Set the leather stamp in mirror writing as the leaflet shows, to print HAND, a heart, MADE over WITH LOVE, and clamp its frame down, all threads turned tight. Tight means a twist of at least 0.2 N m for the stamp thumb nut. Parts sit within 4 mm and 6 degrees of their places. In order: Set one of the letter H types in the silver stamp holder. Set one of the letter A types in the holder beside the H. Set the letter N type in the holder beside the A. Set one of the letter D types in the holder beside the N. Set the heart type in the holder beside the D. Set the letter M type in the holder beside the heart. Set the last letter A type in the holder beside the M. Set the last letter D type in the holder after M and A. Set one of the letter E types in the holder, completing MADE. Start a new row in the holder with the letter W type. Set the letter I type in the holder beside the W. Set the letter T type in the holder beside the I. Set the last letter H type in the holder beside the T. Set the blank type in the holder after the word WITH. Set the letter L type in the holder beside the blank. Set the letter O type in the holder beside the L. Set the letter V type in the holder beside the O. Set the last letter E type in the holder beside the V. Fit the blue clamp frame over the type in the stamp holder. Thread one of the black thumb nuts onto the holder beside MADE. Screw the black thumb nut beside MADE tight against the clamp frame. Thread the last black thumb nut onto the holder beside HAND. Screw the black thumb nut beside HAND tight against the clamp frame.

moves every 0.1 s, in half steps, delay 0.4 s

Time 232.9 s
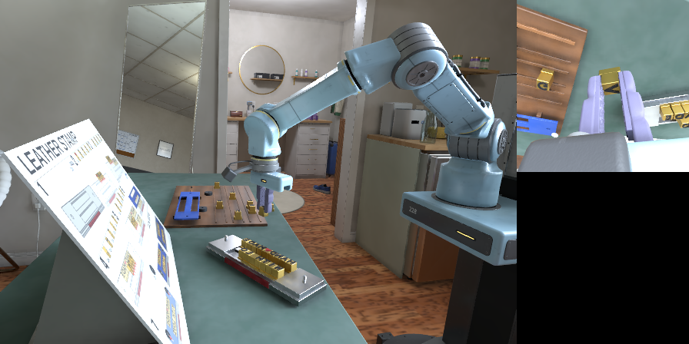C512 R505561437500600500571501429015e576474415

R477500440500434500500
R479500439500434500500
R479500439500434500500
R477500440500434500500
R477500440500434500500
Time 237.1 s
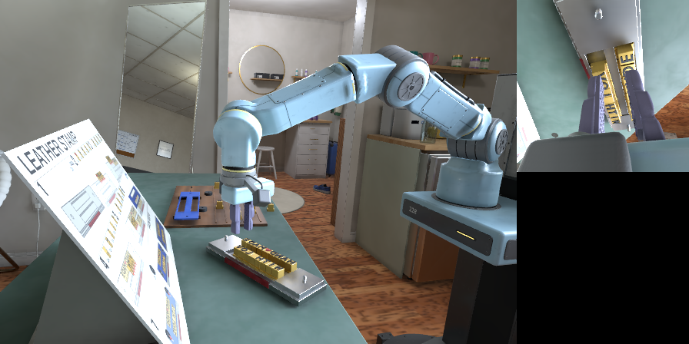C512 R494562404500600500578500563021e569482418

R527500625502530499500
R526500628502530499500
R525500626500528500500
R526500624500528500500
R525500622499528498500
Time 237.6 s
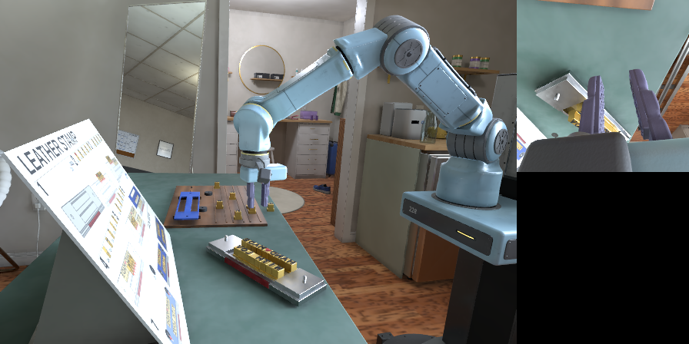C512 R501562438500600500592500540025e571468429

R520512604499524498500
R515530576500518500500
R509540542502512499500
R505534517
R502522504
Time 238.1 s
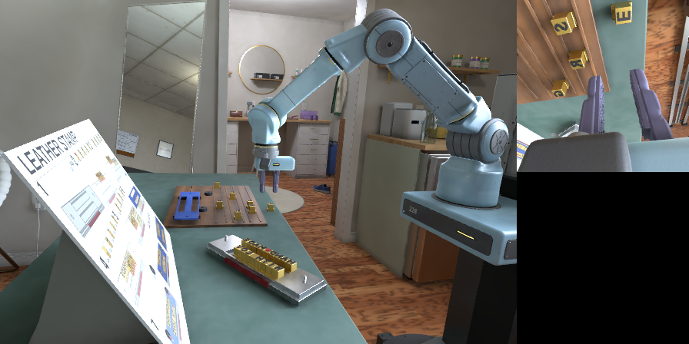C512 R507563471500600499599500515025e568463444

hold
hold
hold
R500514500
R502528499
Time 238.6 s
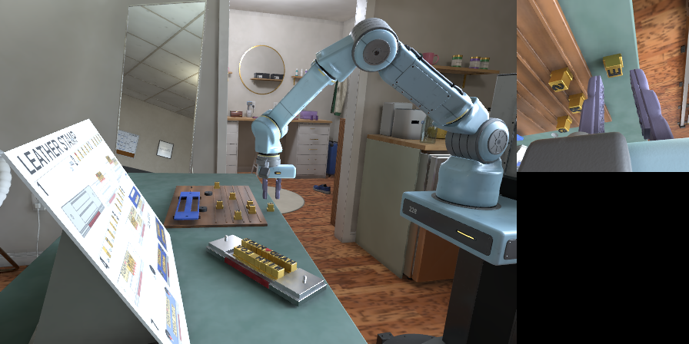C512 R509570476500600500600500510025e565467447

R502532499
R504526500501498502475
R503514501
R502504499500500500500
hold
hold
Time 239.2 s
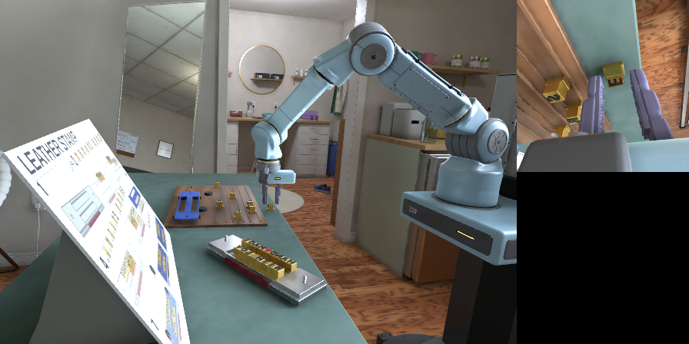C512 R509575476500600500600500510025e563470447

hold
R500496500
R500484500
R500468500
R498438494
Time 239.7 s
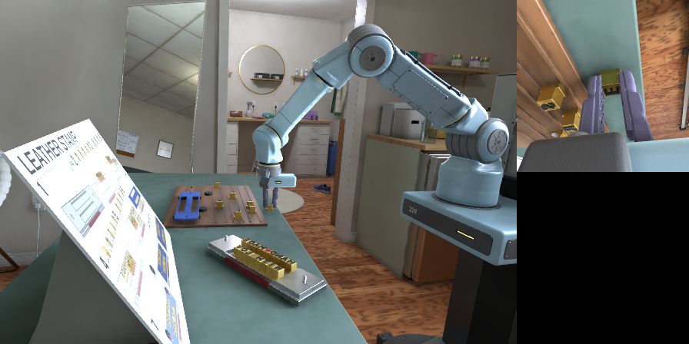C512 R509577476500600500599500510015e563470447

R495418483500496500500
R484434446500486500500e527474467
R475468409500478500500
R468492388500474500500
R468498388500472500500
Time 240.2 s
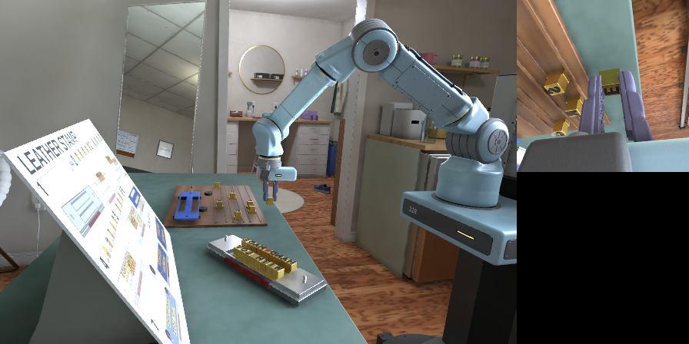C512 R509567475500600500599500511015e567463446

R467500386500472500500
R469502385500472500500
R469500385500472500500
R467500386500470500500
R467500386498472501500
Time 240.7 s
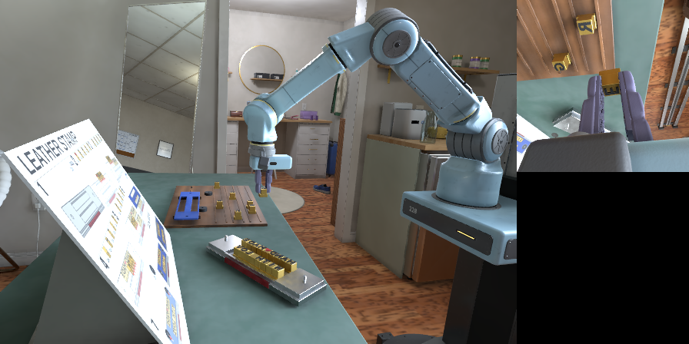C512 R502560450500600500595500532015e570467433

R469502385498472501500
R469504391500474500500
R471512401500476500500
R479530429498482501500
R488544462498490501500
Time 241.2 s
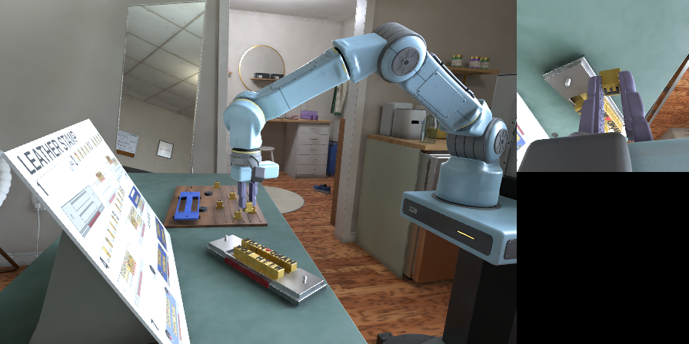C512 R493560418500600500583500556015e568478423

R496540484
R498528496
R500512500
R501504502500500500500
hold
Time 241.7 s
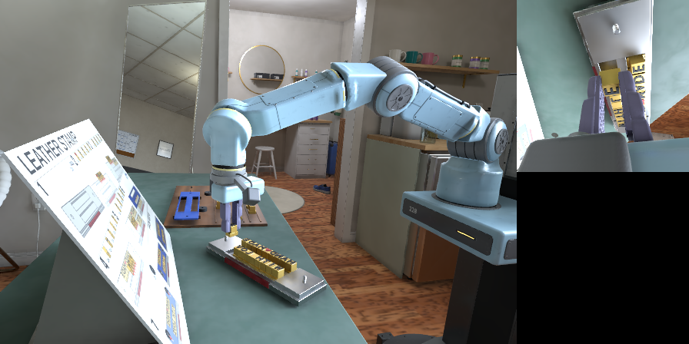C512 R488567399500600500572500569015e564494419

hold
R506504493
R511510489
R510510492
R503510497
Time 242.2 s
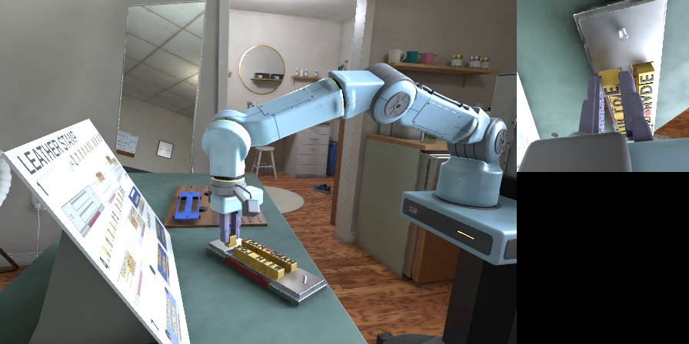C512 R488569399500600500572500569015e564495419

R500508500
R500510500
R500510500
R498510501
R498506501
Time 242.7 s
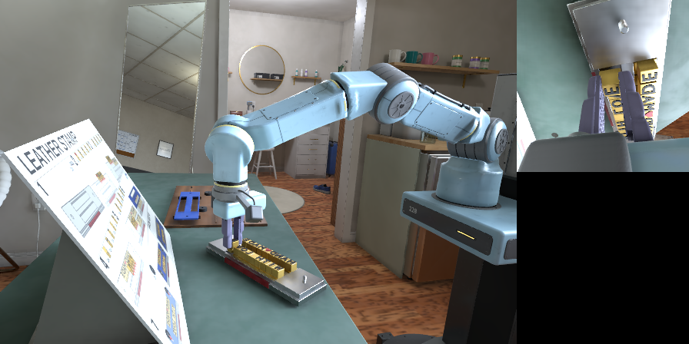C512 R490572397500600500572500569015e565495418

hold
hold
R500502500500500500510
R500502500500500500506
hold
hold
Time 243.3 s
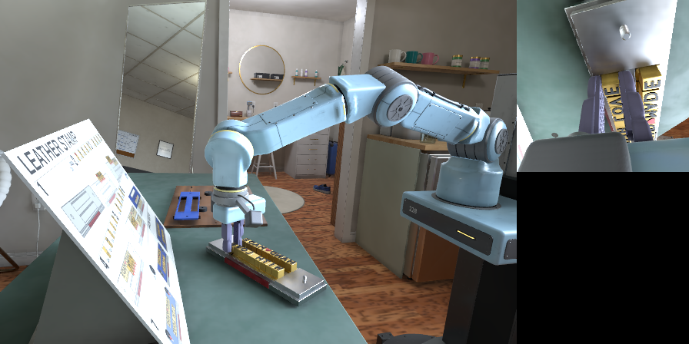C512 R489573397500600500572500569015e564496418

R499496498
R499490498
R499482498
R498474501
R498462501
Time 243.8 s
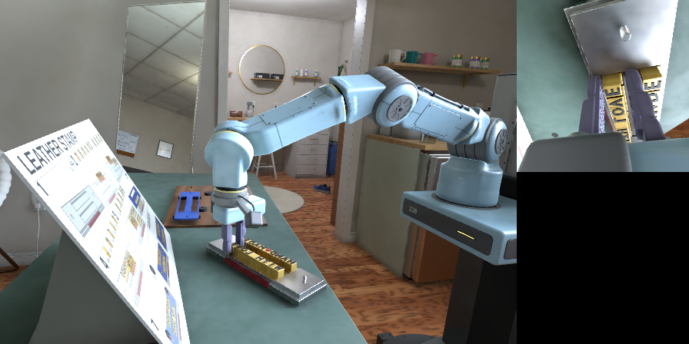C512 R489574397500600500572500569021e564496418

R500452500
R502452499
R502466499
R500482500
hold
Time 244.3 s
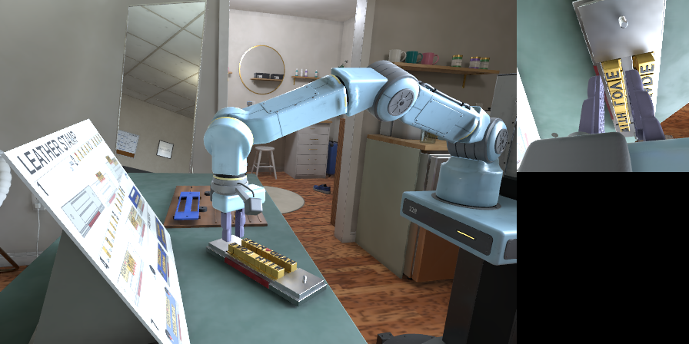C512 R489565397500600500572500569021e565492418

hold
hold
R500500500
B500498500
B500491500
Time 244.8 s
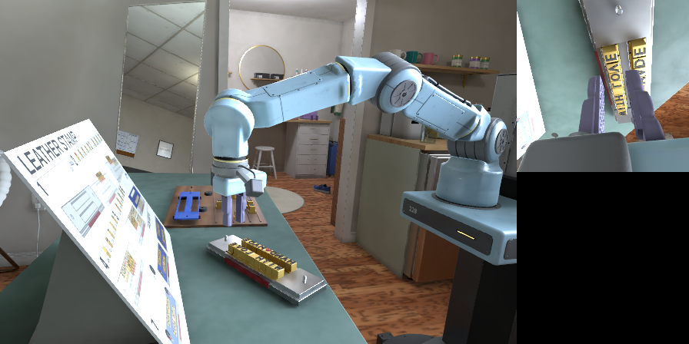C512 R489560397500600500572500569021e566490419

B500478500
B500463500
B500452500
B500447500
B500449499
B500456499
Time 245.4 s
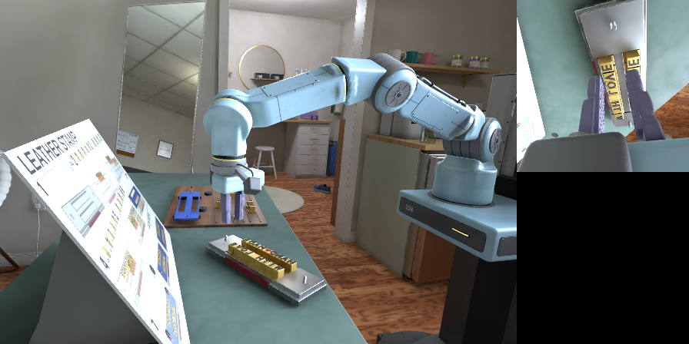C512 R487560405500600500572500569021e564490427

B500466500
B500482500
hold
hold
hold
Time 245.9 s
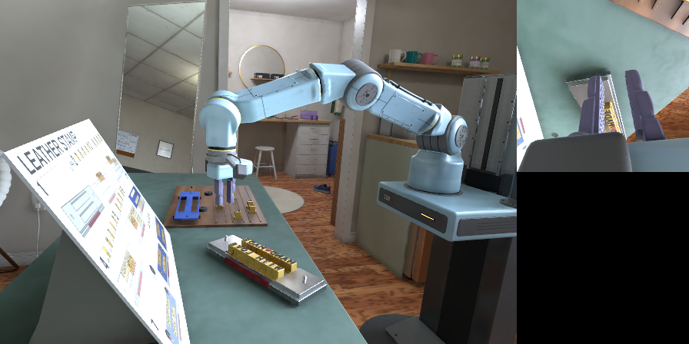C512 R481560431500600500572500569021e557490452

hold
hold
hold
R494500516503492501500
R486500534505484507500
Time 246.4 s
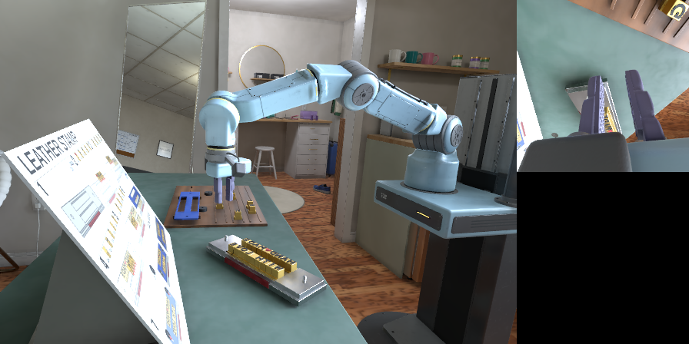C512 R481560431500600500572500569021e557490453

R475500563509470511500
R466498588511456515500
R456498606512448519500
R453498614512444523540
R452500612508442525540
R454500611506444525538
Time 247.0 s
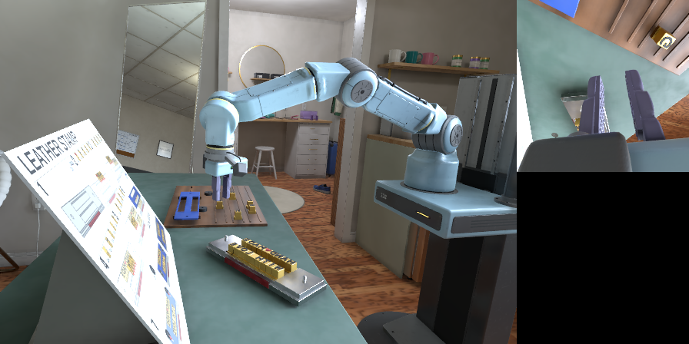C512 R477560441494600504560500580021e556485457

R454500606503446527500
R459502598501448523500
R467518575499460518500
R478536546499476513500
R490538522499488507500
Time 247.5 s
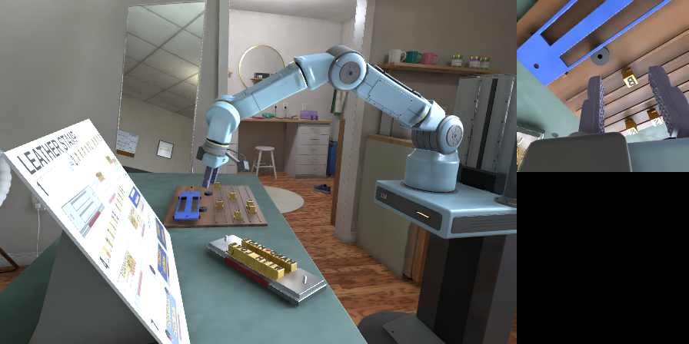C512 R464560471470595503512500599055e553475476

R497526508
R500512500
hold
hold
hold
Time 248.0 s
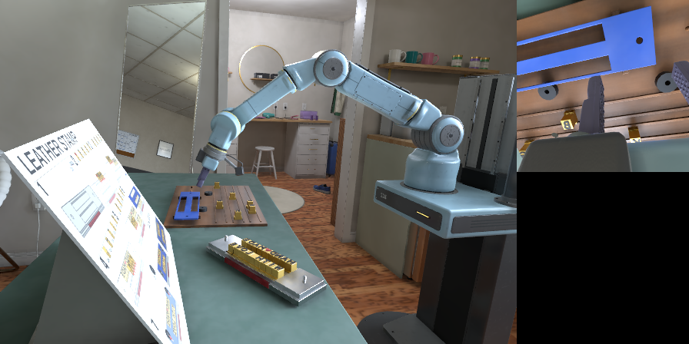C512 R457566486458591494485500599062e548477491

hold
hold
R499500498
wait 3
R494510500500498500500
R486520502
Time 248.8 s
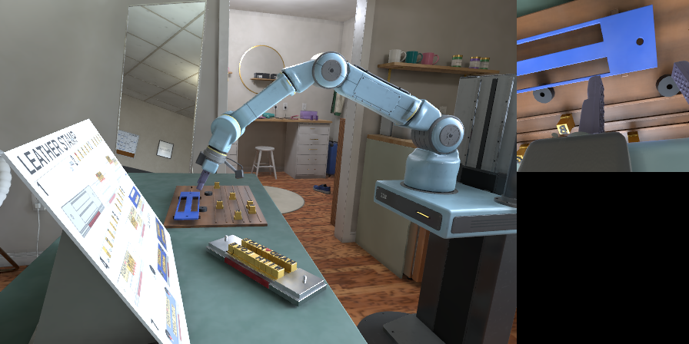C512 R457567485458591493486501599062e548478491

R484526503500498500500
R484522503
R489520505
R493516505500498500460
R496508502501498502460
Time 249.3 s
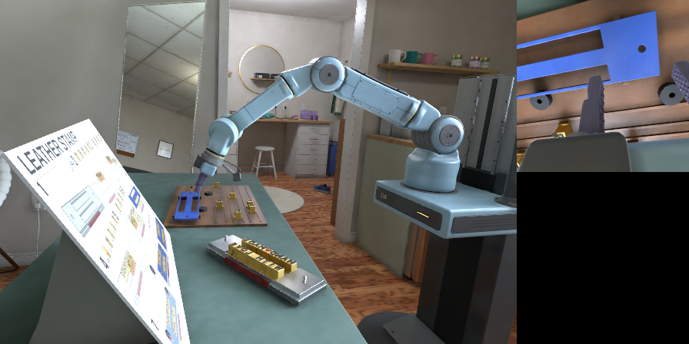C512 R455571486458591493484500599062e546482492

R498502501500500500460
R499502498500502500490
R500502500500500500490
R500502500500500500490
R500500500
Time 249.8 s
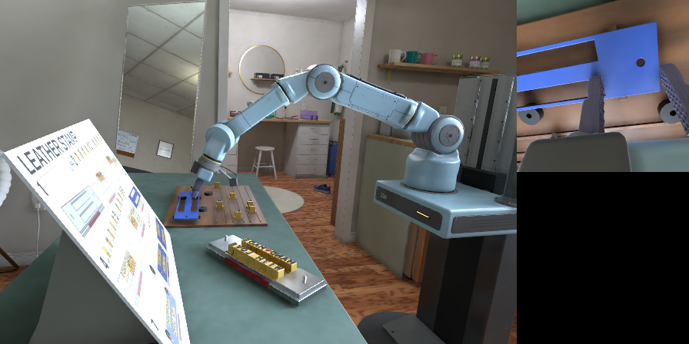C512 R453574486458591493483500599051e545486492

R500486500
R502468506500502500500
R511448530500514500500
R519444561500532500500
R530462592500548500500
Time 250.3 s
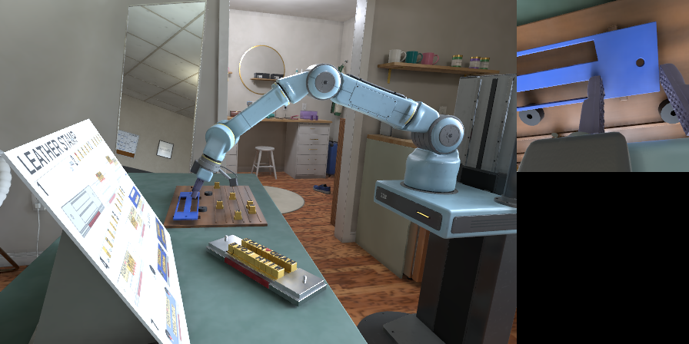C512 R453573486458591493484500599050e545485492

R540486611500556500500
R544498620500562500500
R543500623500562500500
R543500621500562500500
R546500624500564500500
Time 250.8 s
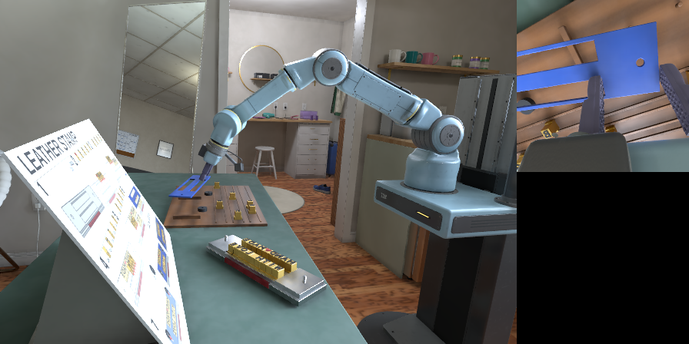C512 R460563505458590507517500599050e550473492

R548500623502564499500
R545500618502562499500
R543508612500560500500
R540518600500552500500
R526536567500534500500
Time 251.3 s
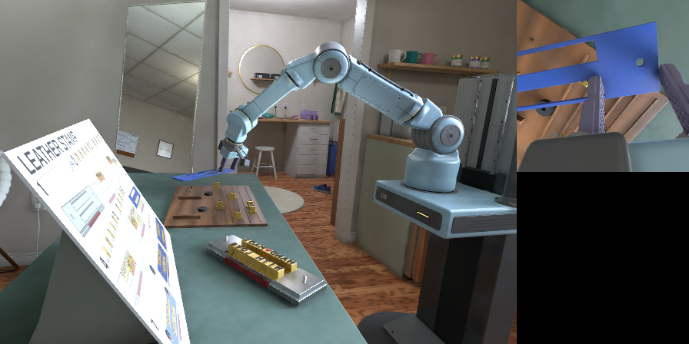C512 R472563538469590529569500573050e550473493

R511552532500516500500
R504548509
R502532504
R500512500500500500500
hold
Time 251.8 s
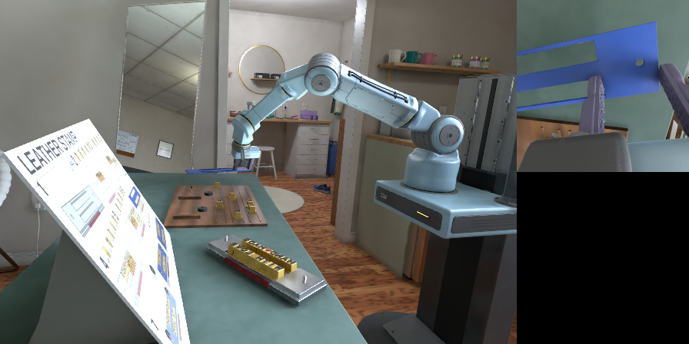C512 R480570559483591538591500541050e546482497

hold
hold
R500506500
R500514500501500502500
R499518498
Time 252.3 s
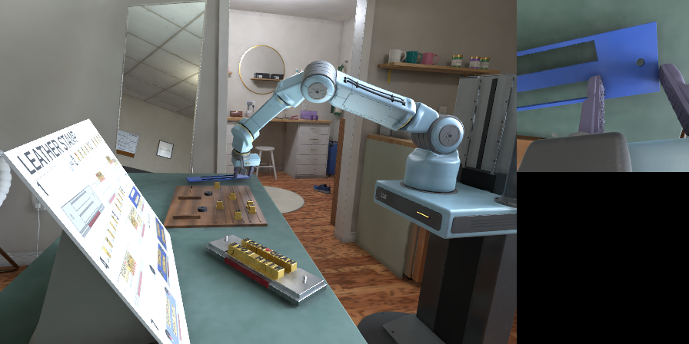C512 R481575560483591539592500540050e544485498

R499514498500500500510
R500508500
hold
hold
hold
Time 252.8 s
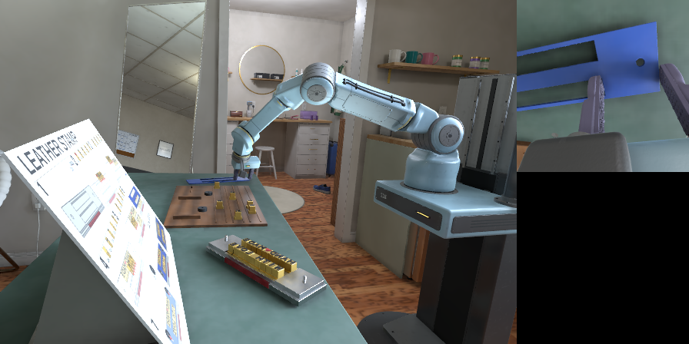C512 R480578560483591539592500540052e544487498

R499494498
R497488499
R497476499
R499462498
R499434498498496501500
R497418497496486500500
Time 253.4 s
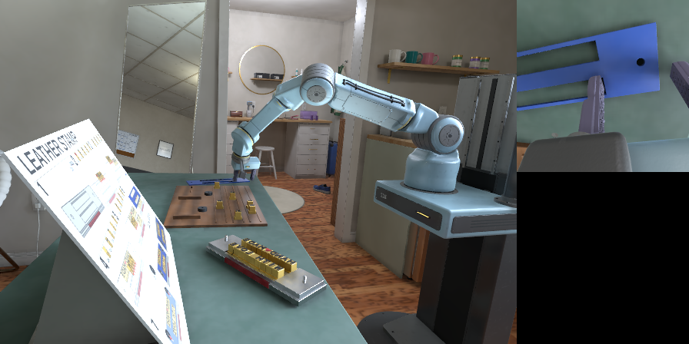C512 R480577560483591539592500540060e544487498

R491438493491466495500e522446532
R483474485487446490500
R480496483486436488500
R482498484486434487500
R484502483487436486500
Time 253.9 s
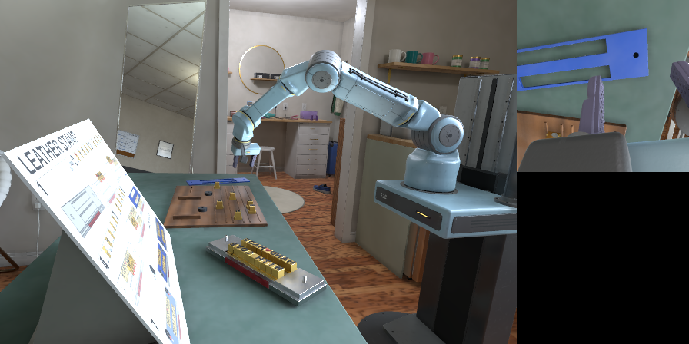C512 R479561559479592533586500551060e549475500

R484502483489436485512
R486502482493436483500
R485500485495434483500
R486502487497436482500
R486502488497436482500
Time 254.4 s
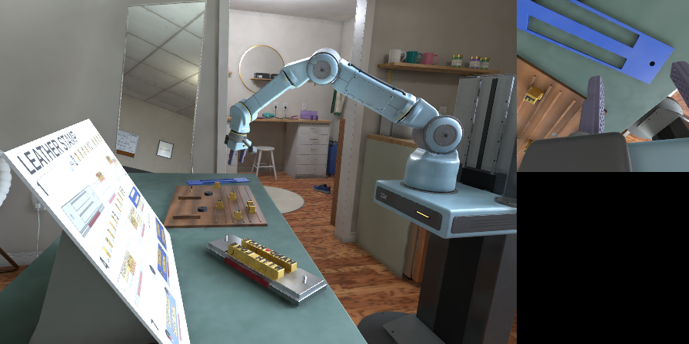C512 R475561554479597510542500591063e551473518

R488504488499438483500
R489508489503442486500
R490528491504458490500
R493548494501474493500
R497546497500488496500
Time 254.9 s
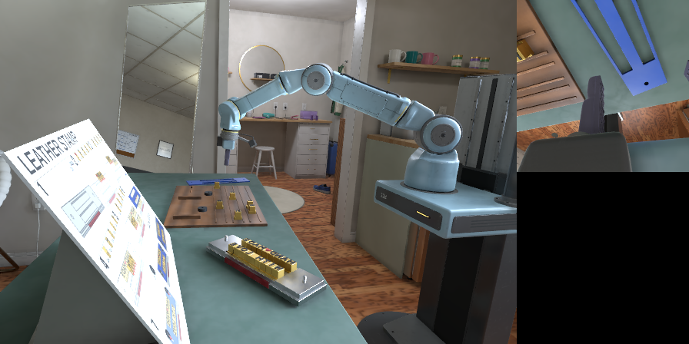C512 R471561550494600499482500598072e547484525

R500530500
R500514500
hold
hold
hold
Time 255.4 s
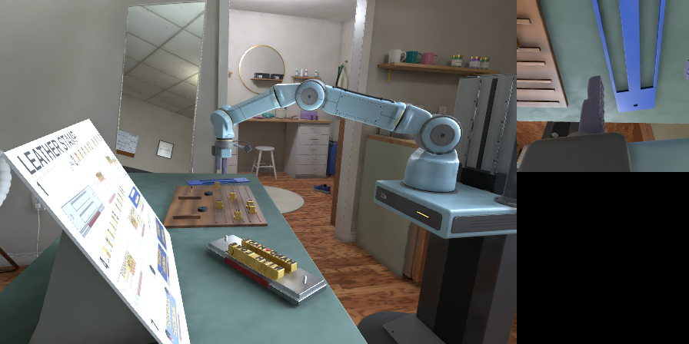C512 R470570549500600500460500592072e544495526

R500512500
R502524499
R502532499
R500530500
R497524503
R498518505500500500460
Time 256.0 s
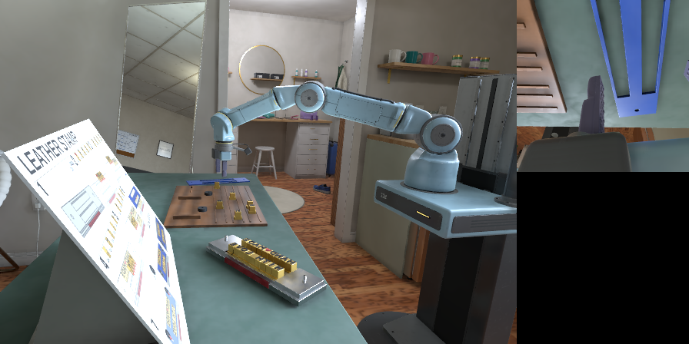C512 R470573549500600500461500592072e544496526

R499510503500500500460
R500504500500500500460
R501502497500500500460
R502502499500500500490
R500502500500500500490
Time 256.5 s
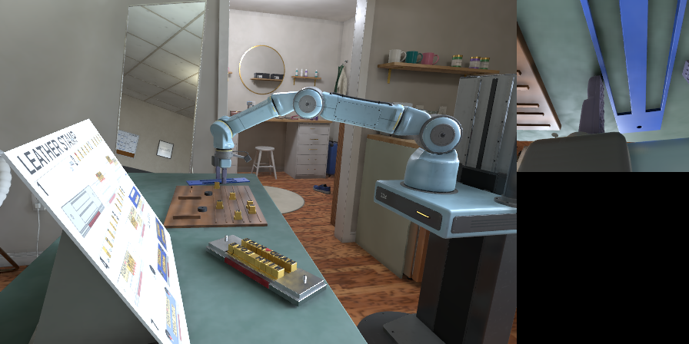C512 R469579550500600500461500592062e543500527

R500498500500500500490
R500486500
R499466498
R502434488500496500500
R507418471500490500500
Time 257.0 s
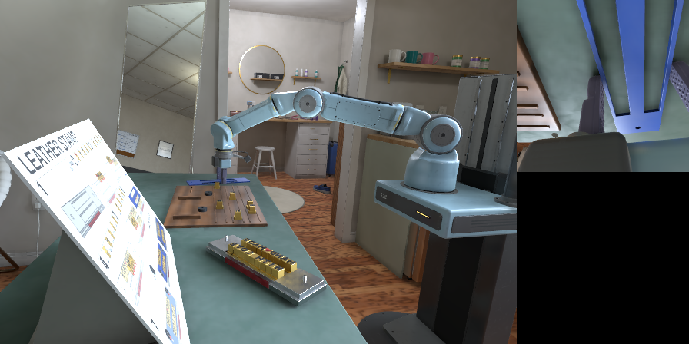C512 R470579550500600500461500592059e543500527

R518438434500476500500
R527474400500462500500
R530494381500456500500
R532496380500456500500
R531500383499458498500
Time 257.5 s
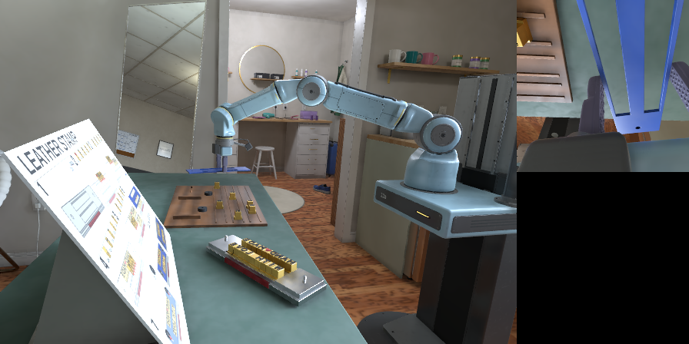C512 R471564543500600500453500588059e546486522

R530500381499456498500e517464437
R531500383500456500500e515470439
R530498381500456500500
R531498383500458500500
R530500381500458500500
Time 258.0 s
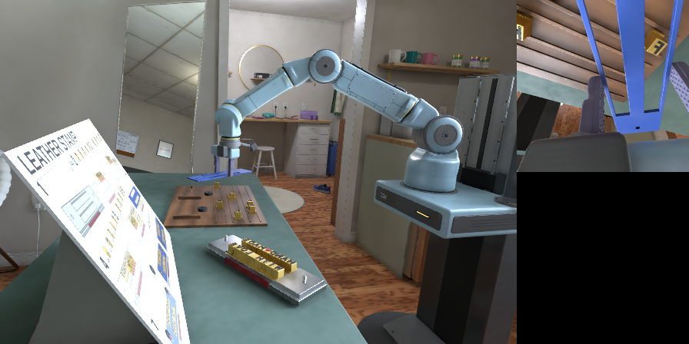C512 R479564510500600500421500562059e550472506

R530500381500458500500
R530498381498456501500
R531498383498456501500
R531500383500458500500
R530502381500458500500
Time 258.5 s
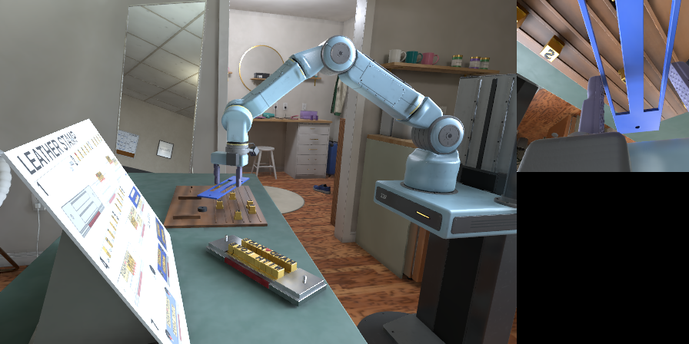C512 R488564478500600500403500525059e554467491

R530500381500456500500
R530498381500456500500
R531498383500458500500
R531500383498458501500
R529500384500458500500
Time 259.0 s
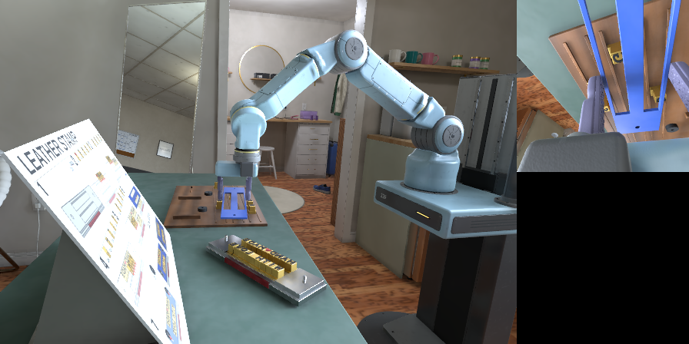C512 R496564445500600500401500484059e557468476

R527500384500458500500
R528502391500460500500
R523508410497468499500
R516516435498476501500
R509522464500486500500
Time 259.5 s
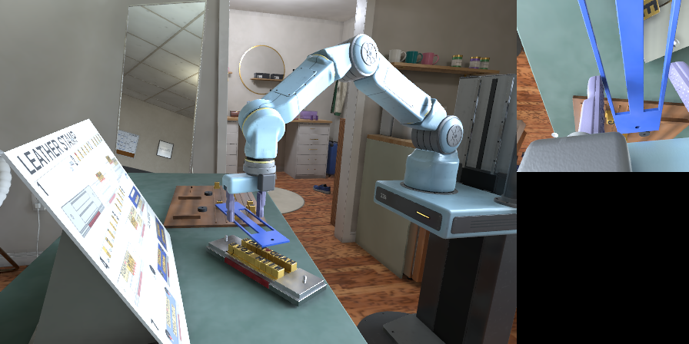C512 R504564413500600500416500446059e560475460

R505520485
R501512497
R500504500498500501500
hold
hold
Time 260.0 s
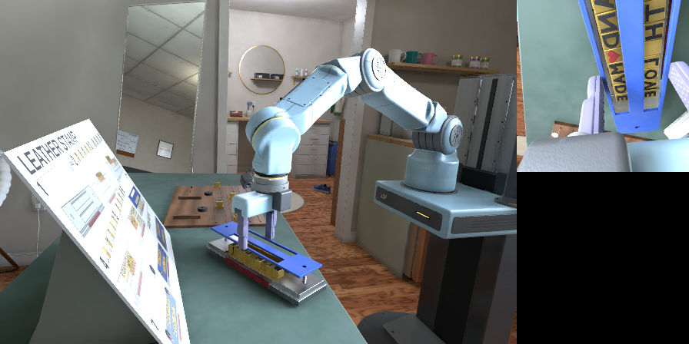C512 R508568398500600500428500431059e561484451

R499500498
R500504496
R501508497
R500508500
R500508500
R500508500
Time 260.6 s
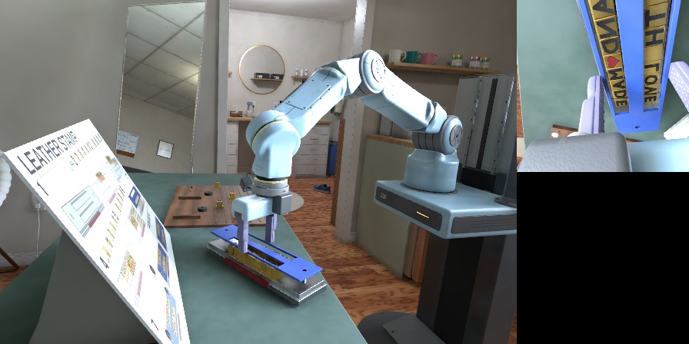C512 R508569398500600500428500431059e561484450

R500508500
R500506500
R500504500
hold
hold
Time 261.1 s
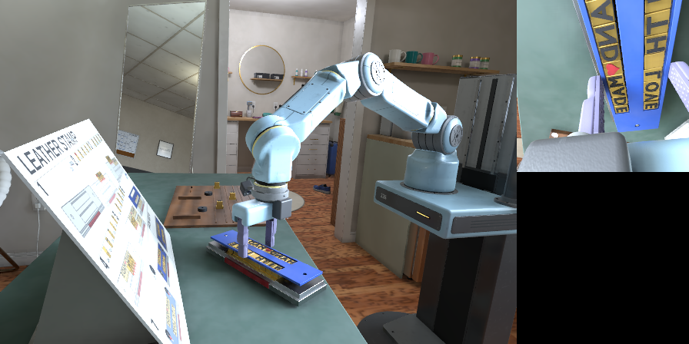C512 R508571398500600500428500431059e560486450

hold
R500506500
R500510500502500499511
R500508500
hold
hold
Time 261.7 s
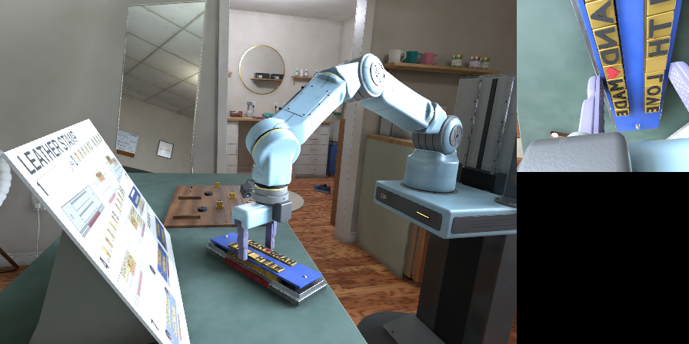C512 R508572398500600500428500431059e560486450

hold
R501498502
R501490502
R501476502
R498464505
R486452523500510500500
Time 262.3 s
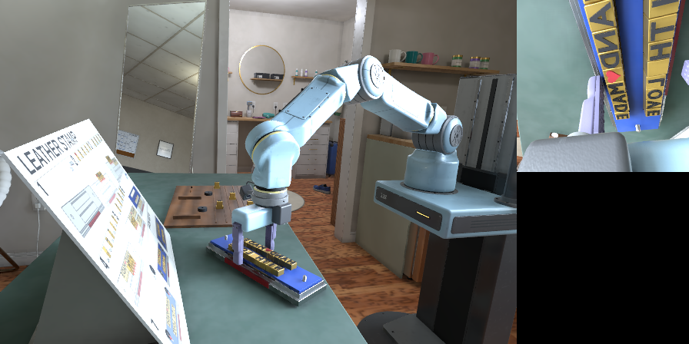C512 R508573398500600500428500431070e560487450

R470448547500520500500
R452464577500532500500
R439488597500540500500
R436500605500542500500
R437500607500542500465
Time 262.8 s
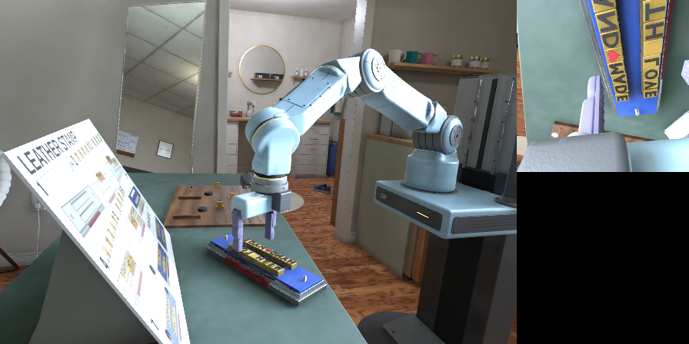C512 R506564401500600500424500435070e561480454

R436500605500542500500
R434502606500544500500
R434500606500544500500
R437500603500542500500
R438504600500540500500
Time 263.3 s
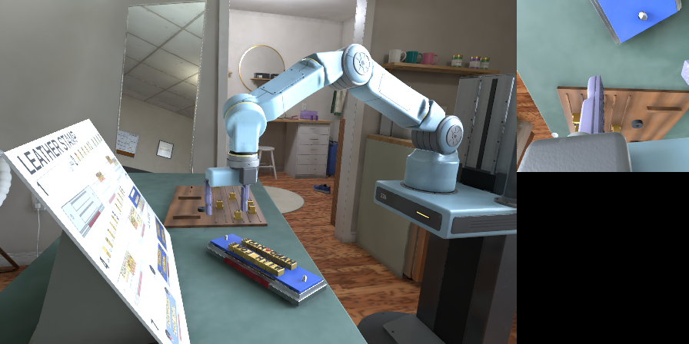C512 R490561428500600500406500467066e554479468

R442510594500538500500
R459530567500528500500
R477548538501516502500
R491546515
R497528503
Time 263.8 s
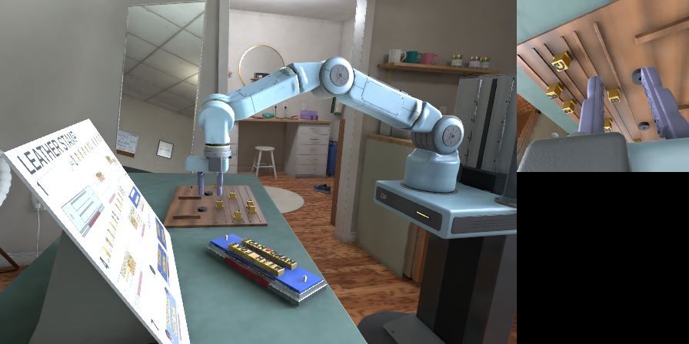C512 R473562456501600500400501506035e546488481

R500514500
hold
hold
hold
R500514500
